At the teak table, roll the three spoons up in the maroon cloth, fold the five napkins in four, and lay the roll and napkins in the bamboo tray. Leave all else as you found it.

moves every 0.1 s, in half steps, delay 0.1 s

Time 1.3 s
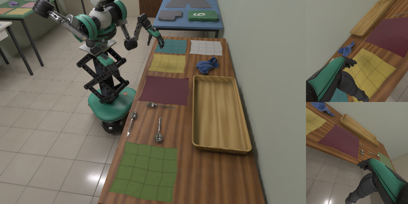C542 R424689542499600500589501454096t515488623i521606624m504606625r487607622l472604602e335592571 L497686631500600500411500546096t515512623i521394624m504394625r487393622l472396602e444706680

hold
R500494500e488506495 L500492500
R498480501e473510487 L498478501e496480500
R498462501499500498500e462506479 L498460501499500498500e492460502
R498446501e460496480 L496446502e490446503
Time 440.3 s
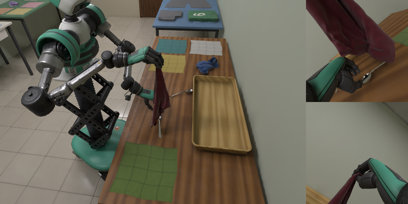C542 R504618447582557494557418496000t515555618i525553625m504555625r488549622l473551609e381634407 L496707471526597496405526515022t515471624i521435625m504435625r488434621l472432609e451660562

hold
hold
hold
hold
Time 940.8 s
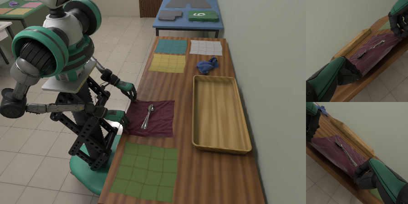C542 R452717449530595501595470502000t514546623i522554625m504554625r487549622l472551609e339650422 L459716503532594489411533530000t511452624i522452625m502445627r487453622l472451609e371648576

hold
hold
hold
hold
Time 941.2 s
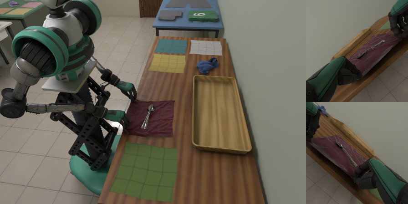C542 R452717449530595501595470502000t514546623i522554625m504554625r487549622l472551609e339650422 L459716503532594489411533530000t511452624i522452625m502445627r487453622l472451609e371648576

hold
hold
hold
hold
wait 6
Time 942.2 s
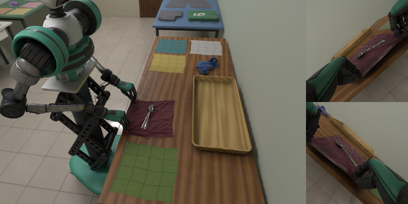C542 R452717449530595501595470502000t514546623i522554625m504554625r487549622l472551609e339650422 L459716503532594489411533530000t511452624i522452625m502445627r487453622l472451609e371648576

hold
hold
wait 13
R502496499 L503496501
R505492497499500498500 L506492499
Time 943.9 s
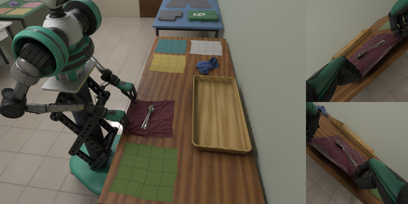C542 R452717449530595501595470502000t514546623i522554625m504554625r487549622l472551609e339650422 L459716503532594489411533530000t511452624i522452625m502445627r487453622l472451609e371648576

R510484497500500496500 L512486498499500498500e501502497
R512480496501500493500 L517482498500500496500e501502497
R514478497500500491500 L520480499500500496500
R516476496500500491500 L521478498498500496500
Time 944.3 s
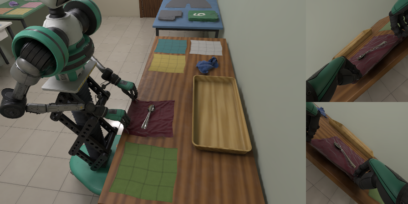C542 R454714449532595501595468502000t514546623i522554625m504554625r487549622l472551609e339650421 L461714503533594489411535530000t511452624i522452625m502445627r487453622l472451609e371649576

R521476496 L523478497498500496500
R521478496500500496500 L523480497
R521480496 L523480497
R521482496 L523482497
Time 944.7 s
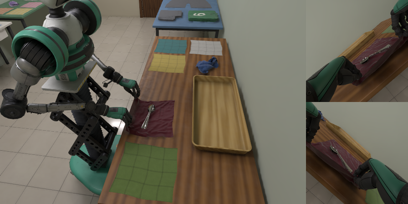C542 R458710448537593501593463502000t514546623i522554625m504554625r487549622l472551609e340651421 L466710502535593488412537530000t511452624i522452625m502445627r487453622l472451609e374650577

R525482496 L525482496
R525482496 L527482495
R527482495 L528482497
R527484495 L528482497
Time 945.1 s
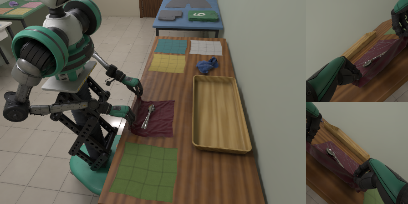C542 R462706448537593501593463502000t514546623i522554625m504554625r487549622l472551609e344653418 L471706501535593488412537530000t511452624i522452625m502445627r487453622l472451609e379651579

R529484496 L528486497e521510496
R530486493 L529486496
R530490493 L529490496
R529494494t502510496i498491497m501496499 L529492494
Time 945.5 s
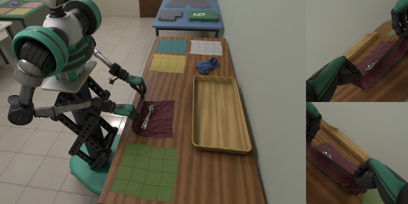C542 R468703447537593501593463502000t514546623i522554625m504554625r487549622l472551609e349656415 L476703500535593488412537530000t511452624i522452625m502445627r487453622l472451609e384653579

R529498496t502508497i499492497m501497499 L529498496
R529500496r500499500 L531500495
R531502495i499491497m500497499l500499500 L532504497
R533504494499500503500t502510495m500496498 L531504495501500502500
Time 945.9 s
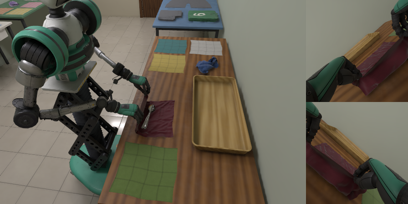C542 R474703446537593501593463502000t514546623i522554626m504554625r487549622l472551609e355659414 L482703499535593488412537530000t511452624i522452625m502445627r487453622l472451609e390655578

R533506494t502509497 L531506495
R533508494t503512495i499490496 L533506494501500502500
R531508495501500502500t503515493i499488495m500495498 L532508497499500503500e525510487
R529508496t504518491i499486494m500494497 L530508498499500503500
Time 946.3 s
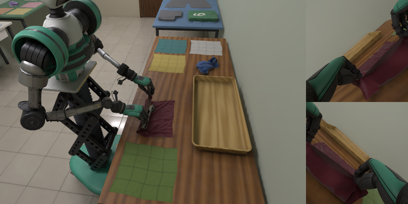C542 R481704445536593500593464502000t514546623i521554626m504554625r487549622l472550609e362662413 L489704498534593489412536530000t511452624i522452625m502445627r487453622l472451609e396657576

R527508495499500503500t504521490i499485493m500493497 L528510497501500502500
R523510497499500503500t504523488i498483492 L525510496
R521512498t504520490i498485493 L521512496501500502500
R519514497501498502500t502512495i498489496m501496499 L519514497
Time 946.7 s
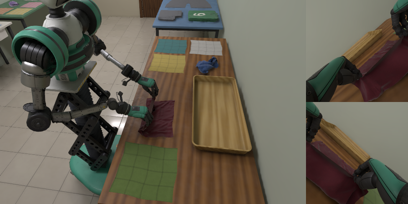C542 R486706444534594500594466502000t515548622i522554626m503553625r487549622l472550609e368664413 L494706498533594489411534531000t511452624i522452625m502445627r487453622l472451609e401659574

R521518496t503509497i500490497m501496499 L519518497501500502500
R520522494499500503500t502510496i498490496m501496498 L519522497501500502500
R519526497t502510496r500499500l500499500 L519524497501500502500
R517526498499500503500t503509496i499490496m501496498 L517526498501500502500
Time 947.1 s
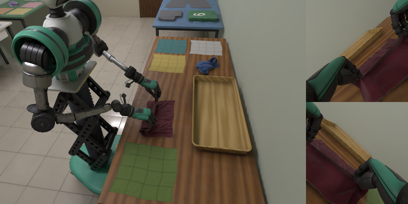C542 R490710443533594501594467503000t514547622i521555626m503554625r487549622l472550609e372665413 L498710497531594490411533531000t511452624i522452625m502445627r487453622l472451609e404660572

R517526498501500502500t503510496i499489496 L517526498501500502500
R514524497501500502500t503513494i499487495m501494497 L515526499
R512522498t503516492i499486494 L512522498499500503500
R508520498t503515494i499487495 L509520500e504506487
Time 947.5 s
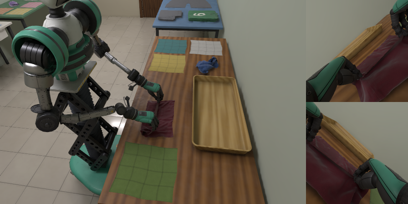C542 R493715443531595501595469502000t514547622i521555626m504554625r487548622l472549609e376666414 L502715496530595490410532531000t511452624i522452625m502445627r487453622l472451609e407661570

R506514499t502509496i499490496m500496498 L506514499501500502500
R504508498 L504510500
R502504499
R502502499501500502500
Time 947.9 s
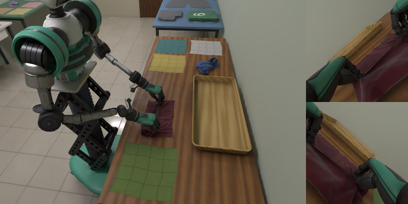C542 R495718443531595501595469502000t515547622i522555626m504554625r487548622l472549609e378666415 L503718496529595490410531531000t511452624i522452625m502445627r487453622l472451609e408662568

hold
hold
Rt502509497
hold
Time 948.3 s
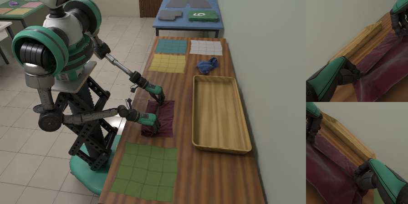C542 R495719443531595501595469502000t514547622i522555626m504554625r487548622l472549609e378666414 L503719496529595490410531531000t511452624i522452625m502445627r487453622l472451609e408662568

hold
R497500499
hold
hold
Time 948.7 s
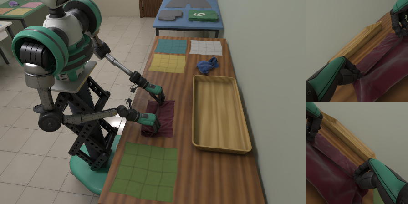C542 R495719443531595501595469502000t514547623i522555626m504554625r487548622l472549609e378666414 L503719496529595490410531531000t511452624i522452625m502445627r487453622l472451609e408662568

hold
hold
hold
hold
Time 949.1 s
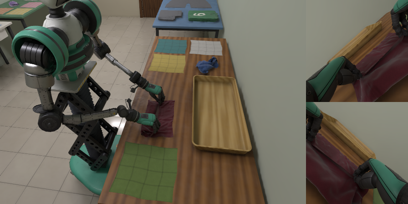C542 R495719443531595501595469502000t514548623i522555626m504554625r487548622l472549609e378666414 L503719496529595490410531531000t511452624i522452625m502445627r487453622l472451609e408662568

hold
hold
hold
hold
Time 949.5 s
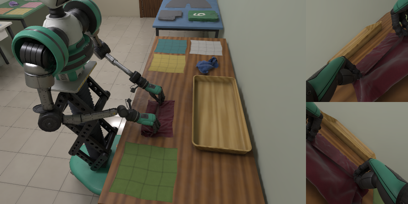C542 R495719443531595501595469502000t514547623i522555626m504554625r487548622l472549609e378666414 L503719496529595490410531531000t511452624i522452625m502445627r487453622l472451609e408662568

hold
hold
hold
hold
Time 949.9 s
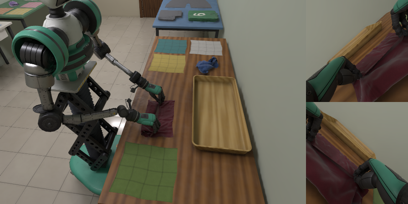C542 R495719443531595501595469502000t514547623i522555626m504554625r487548622l472549609e378666414 L503719496529595490410531531000t511452624i522452625m502445627r487453622l472451609e408662568

hold
hold
hold
hold
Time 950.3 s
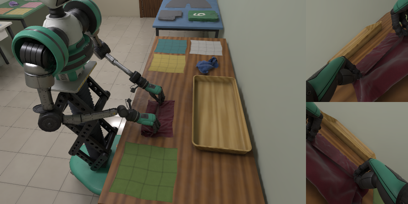C542 R495719443531595501595469502000t514547623i522555626m504554625r487548622l472549609e378666414 L503719496529595490410531531000t511452624i522452625m502445627r487453622l472451609e408662568

hold
hold
hold
hold
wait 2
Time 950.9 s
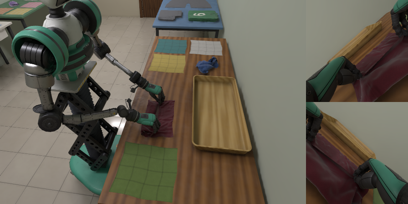C542 R495719443531595501595469502000t514547623i522555626m504554625r487548622l472549609e378666414 L503719496529595490410531531000t511452624i522452625m502445627r487453622l472451609e408662568

hold
hold
hold
hold
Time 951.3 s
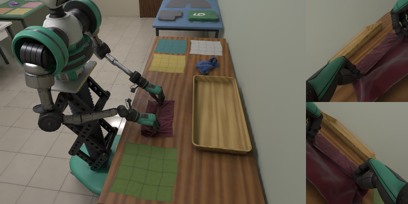C542 R495719443531595501595469502000t514547623i522555626m504554625r487548622l472549609e378666414 L503719496529595490410531531000t511452624i522452625m502445627r487453622l472451609e408662568

hold
hold
hold
hold
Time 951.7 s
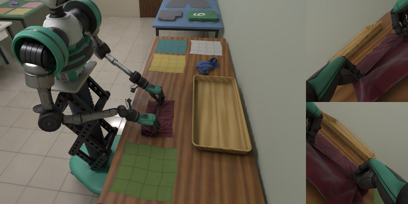C542 R495719443531595501595469502000t514547623i522555626m504554625r487548622l472549609e378666414 L503719496529595490410531531000t511452624i522452625m502445627r487453622l472451609e408662568

hold
hold
R502500499
R501502497499500498500 L501504502
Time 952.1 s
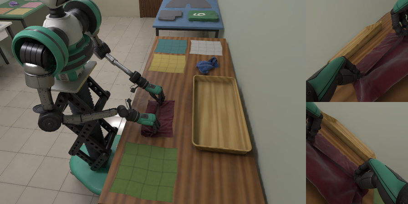C542 R495719443531595501595469502000t514547623i522555626m504554625r487548622l472549609e378666414 L503719496529595490410531531000t511452624i522452625m502445627r487453622l472451609e408662568

R503506496 L504506503499500498500
R503508496499500498500 L506508503
R505506497 L506506503
R505504497499500498500t502510496i498489496m501495498 L505504502499500498500t508470485i496517492
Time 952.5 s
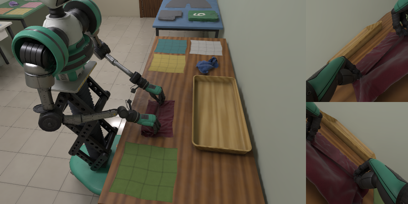C542 R496720442532595501595468502000t514547623i522555626m504554625r487548622l472549609e378666415 L504720496530595490410532531000t511452624i522452625m502445627r487453622l472451609e408662567

Rt502505497i498492497m501497498r500502500l500502500 L504502503t507479491i497512495m503510495r500498500l500498501
R503500496t501497500i499497498m500499499r500506500l499505500 L504502503t505493497i498505498m502508497r500497500l500497500
R503500496t501488502i499503499m500505500r500511501l499510500 L504500503t504509501i499493501m502500498r500493499l500491501
Rt501491502i500501499m500502500r500507500l501506500 Lt504504500i500498500m501506497r500498500l501498500
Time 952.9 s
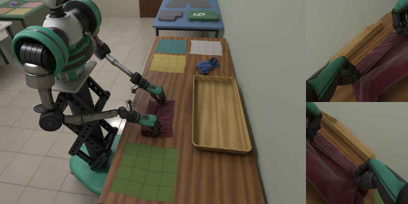C542 R496720442532595500595468503000t515545622i521556626m504554625r487551621l472552609e379666415 L505720497530595489410532531000t511454624i521451625m503445628r487451622l472449609e408662567

R502498499t500487502i500505500m500507500r500508500l500508500 L503498501t505508500i499492500m501500497r500494500l501494500
R503498501t500495500i500503500m500503500r500503500l501504500 Lt505502499m500502498r500498500l501499500
R503496501t500494500i500506500m500506500r500506500l500507500 L502498499t505507499i499488498m500495499r500493500l500494500
R503498501t500499500i500502500m500502500r500502500l501503500 L502498499t501503500i500495500m500497501r500497500l500497500
